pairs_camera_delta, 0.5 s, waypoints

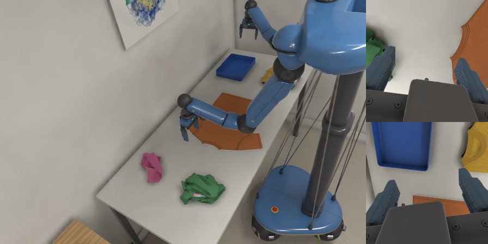R 456 -597 1936, 11 63 77, 95 17 -27, 94. L 44 58 1521, 16 72 67, 55 -63 55, 94. Base. Camera 2086, -16 -72 -68

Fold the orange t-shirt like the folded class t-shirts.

R: position x=-1 y=+1 z=-3 rotation rx=+0.2 ry=+0.0 rz=-0.1 | L: position x=-2 y=+3 z=-1 rotation rx=+0.2 ry=+0.0 rz=-0.1 | base forward=+12 left=-32 turn_left=+0.4
